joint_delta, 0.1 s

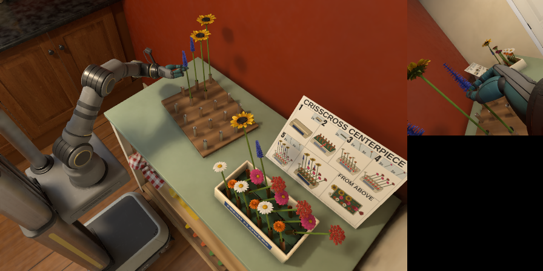R joints -10 41 21 92 72 -96 33, 603 33 230, 94 -35 -1, -34 -93 13, 0, tips 13 30 104, 14 45 106, 6 37 58. Torso joints 540. Base. Camera 44 -695 1017, 39 43 -81, 74 -68 -1

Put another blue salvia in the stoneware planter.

R500475505495506505471500t501503499i501496499m500500501 B500500500
